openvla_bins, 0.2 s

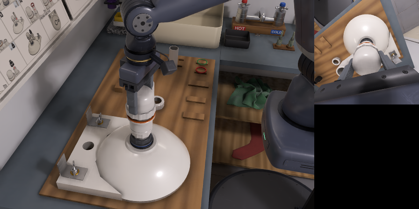R -40 -10 765, -2 76 65, -44 58 -69, 66. Base. Camera 1494, 2 -76 -65

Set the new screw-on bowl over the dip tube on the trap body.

128 128 128 127 191 181 138 128 128 128
